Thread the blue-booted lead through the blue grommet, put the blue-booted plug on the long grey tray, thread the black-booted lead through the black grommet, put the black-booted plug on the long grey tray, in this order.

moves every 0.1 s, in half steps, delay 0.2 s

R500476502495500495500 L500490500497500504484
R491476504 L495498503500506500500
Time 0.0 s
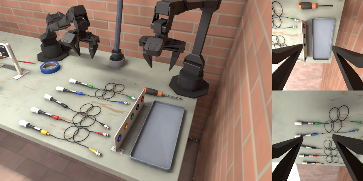C539 R443605448499600502592502461066 L520590395501600501592499460066

R480472508495500495500 L489510512503514494500
R458458518 L480526521506526489500
R434456526 L470538529509538483500
R412460532 L463544532510544482500
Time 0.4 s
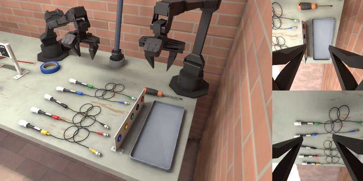C539 R441608449497600503592504461066 L519592395504600503589498455050

R400464533 L461546531510546480500
R408470533 L459544531510546482500
R425474528 L456540528510546482500
R449476521 L456538526510546482500
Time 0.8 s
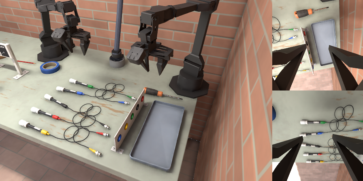C539 R428606454499600502592502461066 L513600400515599506576492435050

R471476515 L456538526508546481500
L454536526507546483500
L454536526507546483500
L454536526509546483500
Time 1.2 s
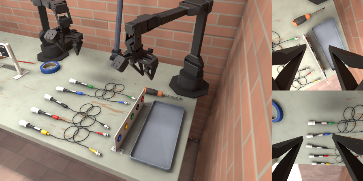C539 R423606456499600502592502461066 L507608404529596507556489418050

L454536526509546483500
L454536526509546483500
L452536525509546483500
L452538525507546483500
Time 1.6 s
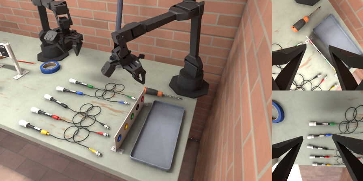C539 R422606457499600502592502461066 L501615409540591505533490406050

L452538525509546483500
L454536526509546485500
L456534526509544485500
L459528523507540487500
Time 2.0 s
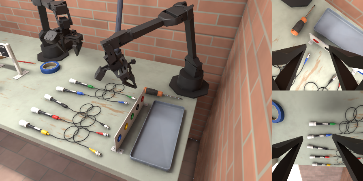C539 R422606457499600502592502461066 L495623413551586499508494400050

L464522519504532489500
L471512513503524493500
L478504508503518496500
L483498503
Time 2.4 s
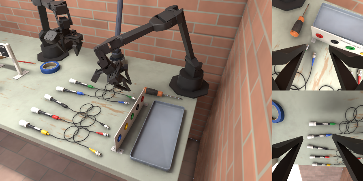C539 R422606457499600502592502461066 L490629417557582493489499401050

L487494502500508502500
hold
hold
L489492502499502504476
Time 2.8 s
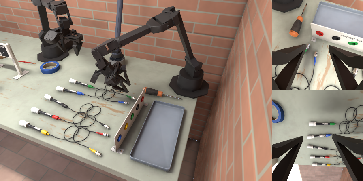C539 R422606457499600502592502461066 L489630417558581491485500401050

L481506502497504504500
L470526506497504506500
L457550512497508506500
L448566514497510506500
